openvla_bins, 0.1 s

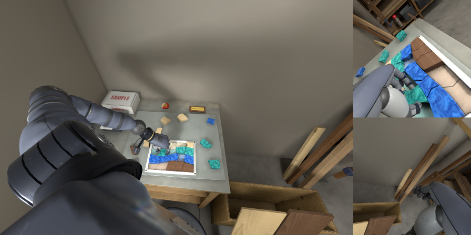R 559 173 244, 0 64 77, 64 -59 49, 96, tips 15 -12 123, 21 106 124, 4 106 125, -13 107 122, -28 104 102. L -76 193 759, 0 65 76, -99 -9 8, 13, tips 15 -27 123, 16 -66 125, 7 -45 62, -10 -42 56, -22 -42 51. Head 40 50. Camera 736, 0 -64 -77

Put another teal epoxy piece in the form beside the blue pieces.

128 128 128 128 128 128 255 128 128 128 128 128 128 128 128 128 128 128 128 128 128 128 128 128 128 128 128 128 32 127 142 132 126 115 132 128 128 128 128 128 128 128 128 128 128 128
